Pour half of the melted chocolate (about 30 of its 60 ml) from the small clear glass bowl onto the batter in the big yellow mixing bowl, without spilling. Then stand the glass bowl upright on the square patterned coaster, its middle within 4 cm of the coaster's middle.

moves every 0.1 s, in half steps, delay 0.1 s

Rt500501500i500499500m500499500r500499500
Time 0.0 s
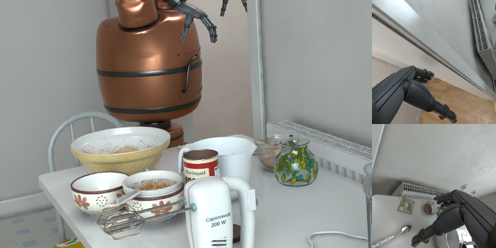C515 R507556713500600500594500466081t513490603i518589604m503590605r489590602e445447742 L542545799500600499406500535081t513510603i518411604m503411605r489410602e478439834

R508510492498504498500t500512501i500488501m500488500r500488500
R519526479496510494500t500511501i500486501
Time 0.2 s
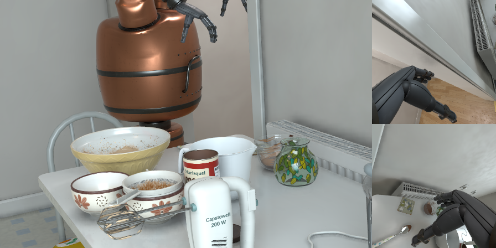C515 R507556713501600500594500465081t513491604i518587605m503589605r489589602e445447742 L542545799500600499406500535081t513510603i518411604m503411605r489410602e478439834

R532540466494514492500t500512500i500489500m500488500r500489500
R539552456492518492500t500505500m500495500r500496500
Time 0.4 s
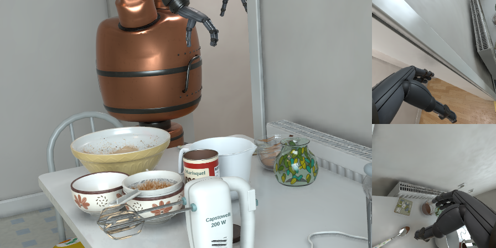C515 R510560710503600499592496461065t513500604i518576605m503579605r489579602e449448740 L542545799500600499406500535081t513510603i518411604m503411605r489410602e478439834

R541560450489520489500t500502500i500499500m500499500r500496500
R543564448489522489500t500501500i500499500m500498500
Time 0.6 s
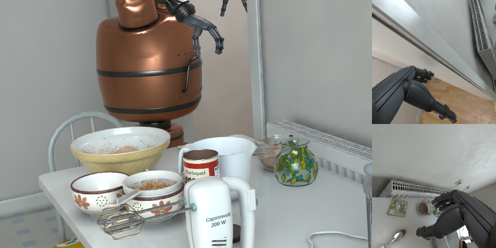C515 R515566705507600496589492455059t513504604i518574605m503576605r490576602e455453736 L542545798500600499406500535081t513510603i518411604m503411605r489410602e478439834

R547564447489522489500
R549564447489522487500
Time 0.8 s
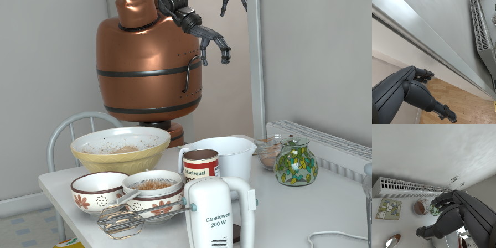C515 R520573699510599491585487448058t513504604i518574605m503575605r490574602e462459731 L542545798500600499406500535081t513510603i518411604m503411605r489410602e478439834

R547564449489522487500t500501500
R547566449491522487500
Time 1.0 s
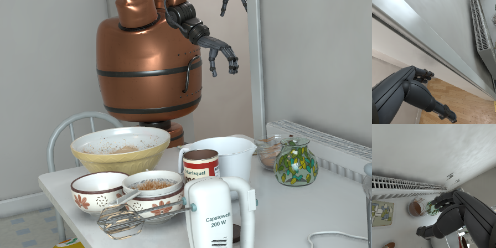C515 R525581693513598486579481442057t513504604i518573605m503574605r490574602e469467727 L542545799500600499406500535081t513510603i518411604m503411605r489410602e478439834

R549566449491522487500
R549564451489522487500
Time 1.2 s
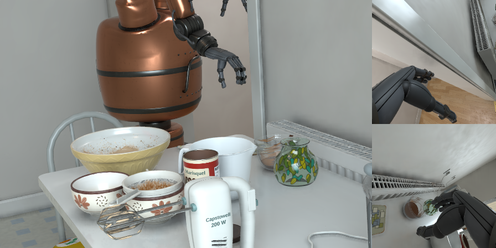C515 R531588688516597482574476437056t513505604i518573605m503574605r490574602e475476724 L542545799500600499406500535081t513510603i518411604m503411605r489410602e478439834

R547562453489522487500
R545560455491520487500
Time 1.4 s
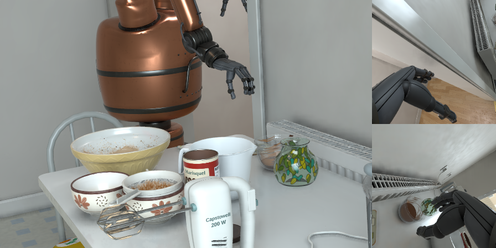C515 R536595682519595477567470432056t513505604i518573605m503574605r490574602e480485722 L542545798500600499406500535081t513510603i518411604m503411605r489410602e478439834

R538552458493518490500
R534544464492516492500
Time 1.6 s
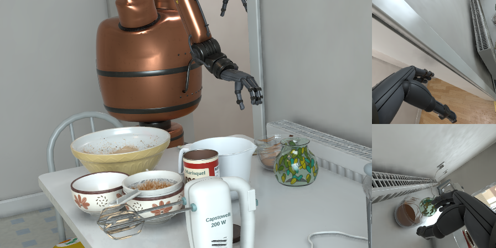C515 R541602677521594472561466428056t513505604i518573605m503574605r490574602e485495722 L542545798500600499406500535081t513510603i518411604m503411605r489410602e478439834

R530536472494514492500
R523530477496512494500
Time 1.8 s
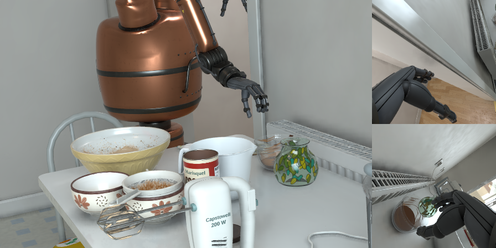C515 R544606673522593469555462426056t513505604i518573605m503574605r490574602e488503722 L542545798500600499406500535081t513510603i518411604m503411605r489410602e478439834

R515520485496508496500
hold
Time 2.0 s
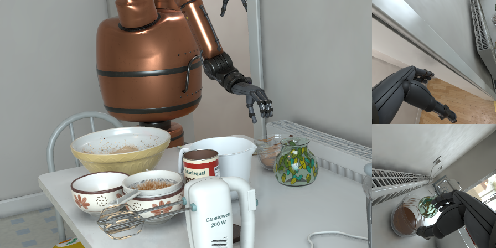C515 R547609671522592467552460424056t513505604i518573605m503574605r490574602e490508723 L542545798500600499406500535081t513510603i518411604m503411605r489410602e478439834

R500500498
hold
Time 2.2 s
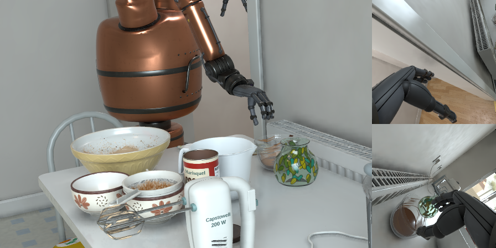C515 R547610671522591466551459424056t513505604i518573605m503574605r490574602e491511724 L542545798500600499406500535081t513510603i518411604m503411605r489410602e478439834

Rt500502500i500498500m500499500r500499500
R500510500t500506500i500495500m500495500r500495500
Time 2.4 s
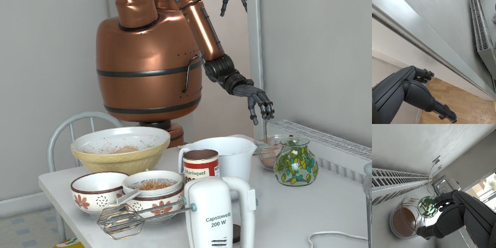C515 R547610670522591466551459424056t513505604i518573605m503574605r490574602e491511724 L542545799500600499406500535081t513510603i518411604m503411605r489410602e478439834

R500528498i500495500
R498542498t500505500i500495500m500495500r500495500
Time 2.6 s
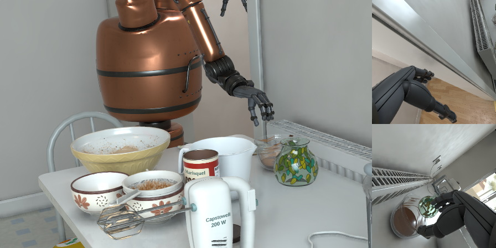C515 R547611670522591466551459424050t513508604i518570605m503571605r490571602e491511724 L542545799500600499406500535081t513510603i518411604m503411605r489410602e478439834

R498550496t500505500i500495500m500495500r500495500
R500554494i500495500m500495500r500495500
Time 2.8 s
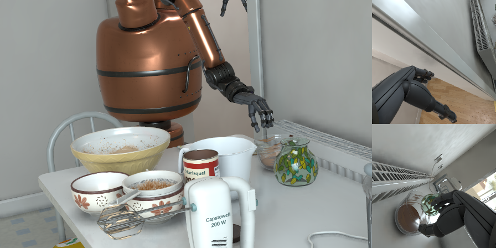C515 R547617670522591466551459424044t513511604i518567605m503568605r490568602e491516724 L542545799500600499406500535081t513510603i518411604m503411605r489410602e478439834

R502552496t500504500i500495500m500495500r500495500
R504544496t500504500i500495500m500495500r500495500
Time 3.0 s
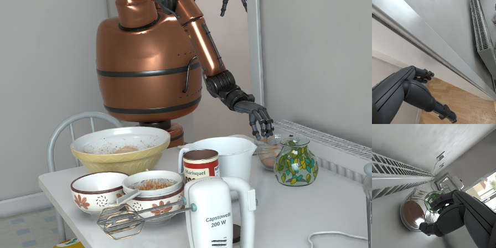C515 R547623669522591466551460424039t513513604i518564605m503565605r490565602e491523725 L542545798500600499406500535081t513510603i518411604m503411605r489410602e478439834

R502538496t500504500i500495500m500495500r500495500
R502532498t500504500i500495500m500495500r500495500
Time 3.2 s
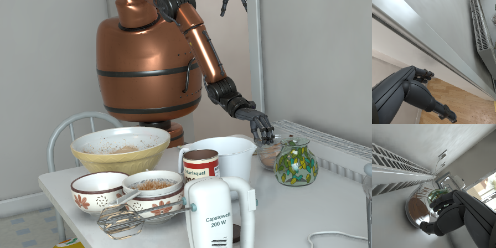C515 R548627669522591466551459424033t513516604i518561605m503562605r490562602e491529727 L542545798500600499406500535081t513510603i518411604m503411605r489410602e478439834

R502524498t500504500i500495500m500495500r500495500
R502514498t500504500i500495500m500495500r500495500
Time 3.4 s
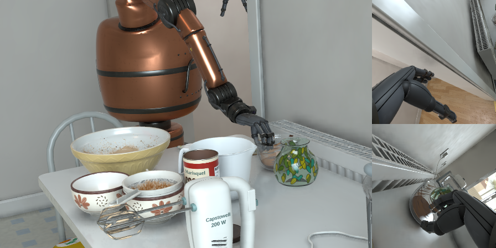C515 R548631669522591466551459424028t513518604i518558605m503559605r490559602e491534729 L542545798500600499406500535081t513510603i518411604m503411605r489410602e478439834

R500506500t500504500i500495500m500494500r500495500
Rt500504500i500495500m500494500r500495500
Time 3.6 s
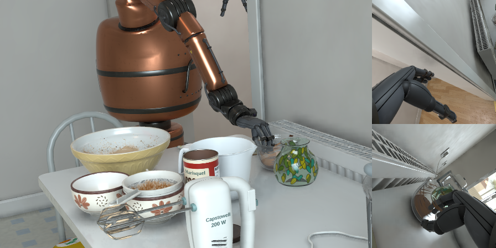C515 R548632668522591466551459424022t513520604i518555605m503556606r490556602e491536730 L542545798500600499406500535081t513510603i518411604m503411605r489410602e478439834

Rt500504500i500495500m500494500r500495500
Rt500504500i500495500m500494500r500495500
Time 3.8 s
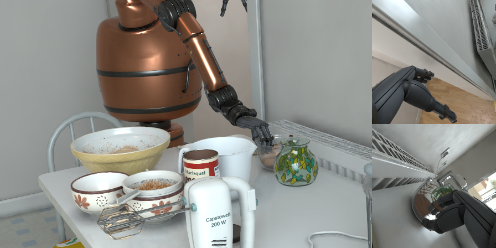C515 R548632669522591466551459424017t513522604i518552605m503552606r490553602e491536730 L542545799500600499406500535081t513510603i518411604m503411605r489410602e478439834

Rt499504500i500495500m500494500r500494500
Rt499505500i500495500m500494500r500494500
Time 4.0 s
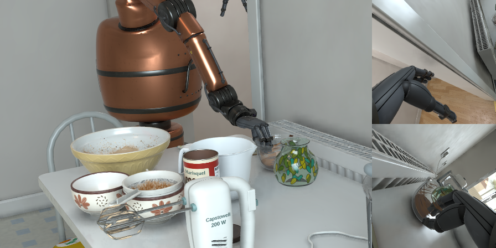C515 R548632669522591466551459424011t513525605i518549605m503548606r490550602e491536730 L542545799500600499406500535081t513510603i518411604m503411605r489410602e478439834

Rt499500500i500494500m500495500r500494500
Rt500502499i500498499m500499499r500498499
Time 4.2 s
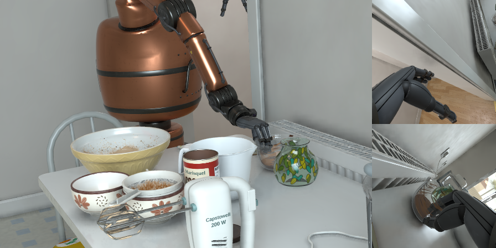C515 R548632669522591466551459424007t512526605i518546606m503544606r489547603e491536730 L542545799500600499406500535081t513510603i518411604m503411605r489410602e478439834

Rt502517494i499492496m500497497r501495498
Rt504530487i499487492m500493495r501494497
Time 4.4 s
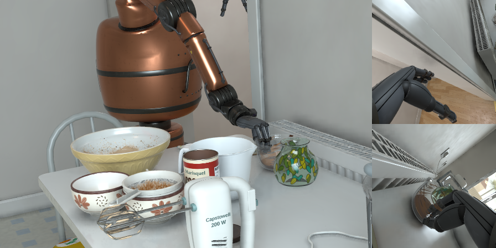C515 R548632669522591466551459424005t512525605i517543605m504543605r489547603e491536730 L542545799500600499406500535081t513510603i518411604m503411605r489410602e478439834

Rt505535481i499484491m501491495
Rt504532482i499483490r501494497
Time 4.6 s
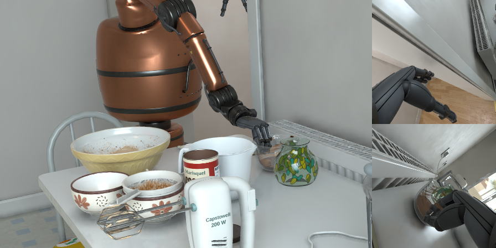C515 R548633669522591466551459424000t513530603i517542604m503542604r490545602e491536730 L542545798500600499406500535081t513510603i518411604m503411605r489410602e478439834

Rt503531483i499481489m500491495
Rt501527486i499482490m498492496r500497499
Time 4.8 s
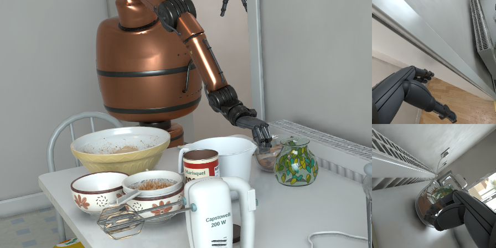C515 R548633669522591466551459424000t515531603i517543604m507542604r490544602e491536730 L542545798500600499406500535081t513510603i518411604m503411605r489410602e478439834

Rt501526487i498483491r500498499
Rt500522490i499486493m498494497
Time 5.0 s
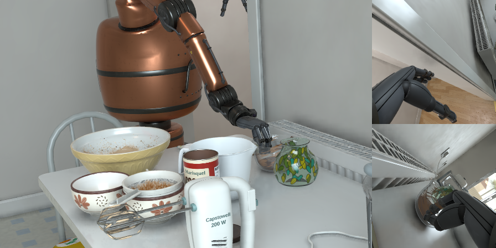C515 R548633669522591466551460424000t515531603i517543604m505541604r490544602e491536730 L542545798500600499406500535081t513510603i518411604m503411605r489410602e478439834

hold
hold
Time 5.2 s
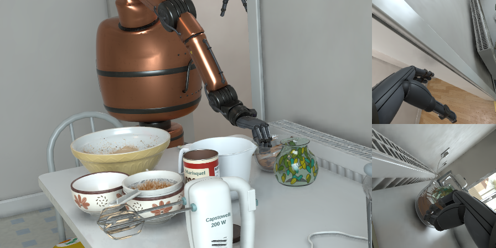C515 R548633669522591466551459424000t514531603i517543604m504541604r490544602e491536730 L542545798500600499406500535081t513510603i518411604m503411605r489410602e478439834

R500496500t501525488i500484491m500493496
Rt501528486i500482490m500492496
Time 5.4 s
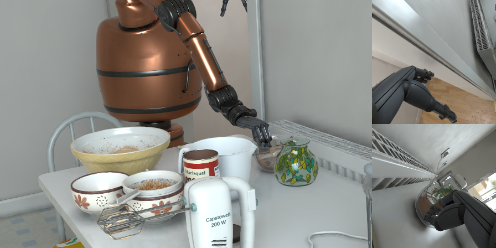C515 R548632669522591466551459424000t514531603i516543604m504541604r490544602e491536730 L542545798500600499406500535081t513510603i518411604m503411605r489410602e478439834

Rt502531483i500480489m500491495r500497499
Rt500524489i500484492m500493497r500498499
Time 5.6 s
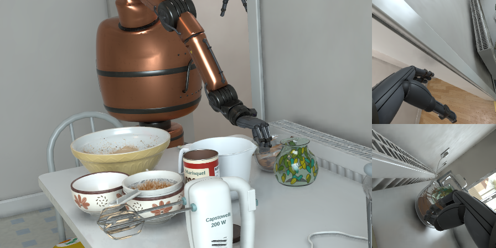C515 R548632668522591466551459424000t514531603i517543604m505541604r490544602e491536730 L542545798500600499406500535081t513510603i518411604m503411605r489410602e478439834

Rt500521491i499485493m499494497
R498496500
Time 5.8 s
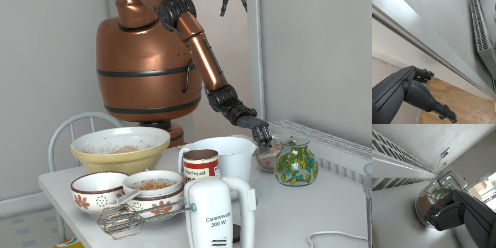C515 R548632669522591466551460424000t514531603i517543604m504541604r490544602e491536730 L542545798500600499406500535081t513510603i518411604m503411605r489410602e478439834

R496482500
R494466502
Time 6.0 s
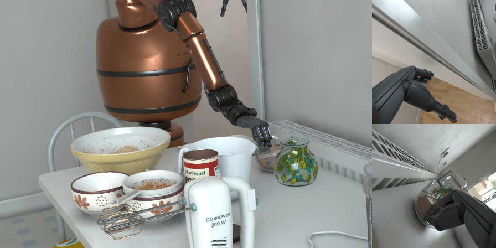C515 R548632668522591466551460424000t514530604i519542605m504541604r490544602e491536729 L542545798500600499406500535081t513510603i518411604m503411605r489410602e478439834

R492446504t499523490i498487493m500495497r500499500
R490430503t500527487i497485492m500494496r500498499
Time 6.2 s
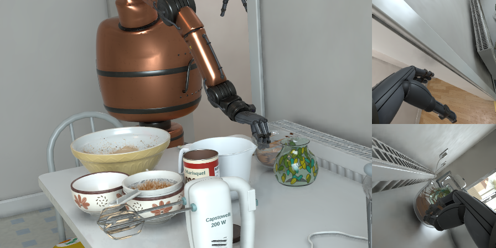C515 R547628669522592467551460424000t514529604i519542605m504541604r490545602e491532728 L542545798500600499406500535081t513510603i518411604m503411605r489410602e478439834

R486410503t501530484i498483490m500493495r501497499
R484398505t502532482i499481489m501492495r501496498
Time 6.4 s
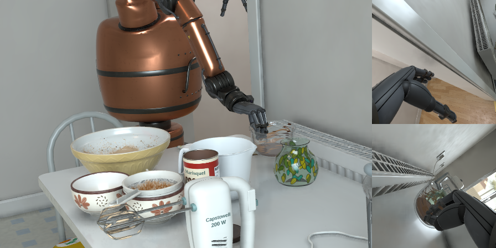C515 R546620669522591466551460424000t513530604i517542604m503541604r489545602e491523725 L542545798500600499406500535081t513510603i518411604m503411605r489410602e478439834

R482394505
R474398506500502500500i498481488r500497499
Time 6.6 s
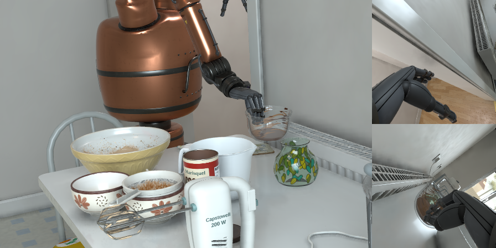C515 R544608669522591466551460424000t513530604i517542604m502541604r490544602e490511723 L542545798500600499406500535081t513510603i518411604m503411605r489410602e478439834

R450412505498506502500
R426434502498510504500e460424496
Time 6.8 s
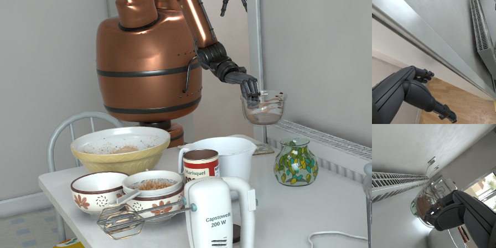C515 R541598670522592466550460423000t514531603i517542604m502541604r489545602e488500723 L542545798500600499406500535081t513510603i518411604m503411605r489410602e478439834

R406464499498514506500e456452491
R398488498498516506500
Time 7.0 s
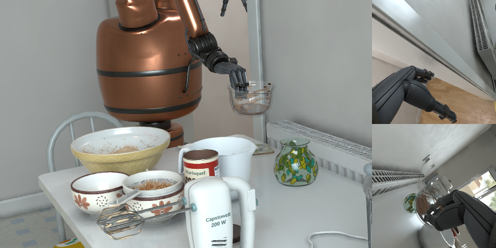C515 R532592670519592465547460422000t514531603i518542604m502541604r489545602e484491722 L542545799500600499406500535081t513510603i518411604m503411605r489410602e478439834

R396498498498516506500
R396500498498516506500
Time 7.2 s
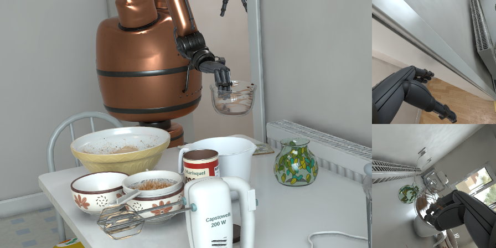C515 R520591669514592463544461419000t514531603i518542604m502541604r489545602e479487721 L542545798500600499406500535081t513510603i518411604m503411605r489410602e478438834

R396500500498518506500
R394502500498518508500
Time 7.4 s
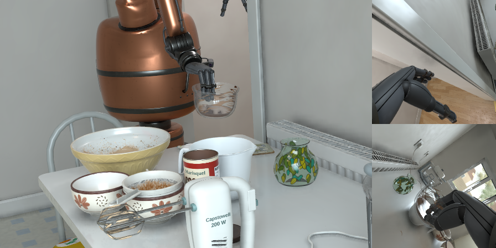C515 R508592669510592462539461417000t514531603i518542604m502541604r489545602e475486720 L542545798500600499406500535081t513510603i518411604m503411605r489410602e478439834

R396500498498518508500t501531483i498480488m502491494r501496498
R396500498498518506500
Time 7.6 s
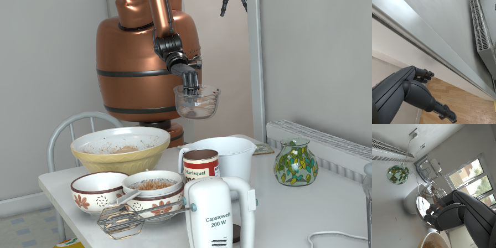C515 R497592669504592461535462414000t514531603i518542604m502541604r489545602e472485719 L542545798500600499406500535081t513510603i518411604m503411605r489410602e478439834

R396500500496516506500
R394500498496516508500
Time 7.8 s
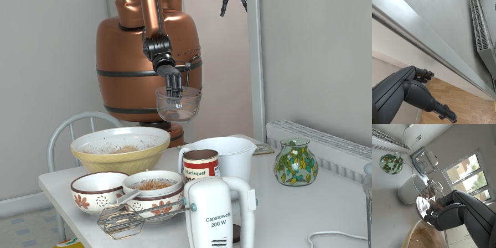C515 R485592668500592460530462412000t514531603i517542604m504541604r490545602e468484719 L542545798500600499406500535081t513510603i518411604m503411605r489410602e478438834

R396500498498518508500
R396500498498518506500
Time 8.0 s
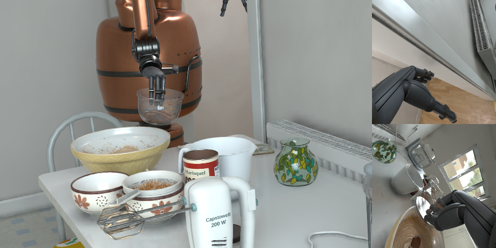C515 R473593667495591459525462411000t514531603i517542604m504541604r490545602e464484718 L542545798500600499406500535081t513510603i518411604m503411605r489410602e478438834

R396500500498516506500e456508493
R396500500496516508500e456506495
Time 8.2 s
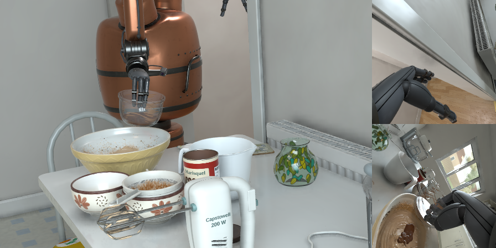C515 R462593667490591459520462410000t514531603i517542604m504541604r490545602e461485717 L542545798500600499406500535081t513510603i518411604m503411605r489410602e478438834

R396500498496518508500
R402502498497516510500
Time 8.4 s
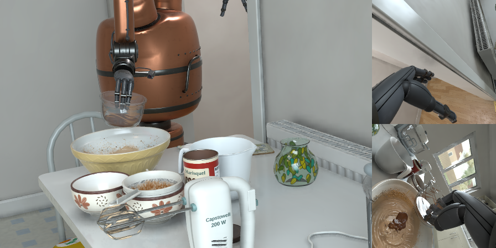C515 R450593667485590459516461409000t514531603i517542604m504541604r490545602e456485717 L542545798500600499406500535081t513510603i518411604m503411605r489410602e478439834

R416508499497514520500
R434514500498512530500
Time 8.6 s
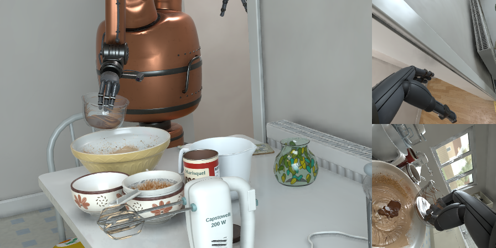C515 R439594666478589459512461409000t514531603i517542604m504541604r490545602e452486716 L542545798500600499406500535081t513510603i518411604m503411605r489410602e478439834

R464518498498506534500
R490518499500502536500
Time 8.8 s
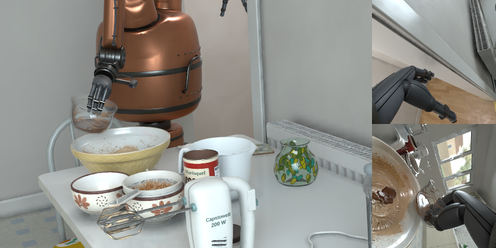C515 R432596666466585460513462408000t514531603i517542604m504541604r490545602e453489715 L542545798500600499406500535081t513510603i518411604m503411605r489410602e478439834

R504518500500502538500
R506514500500500538500
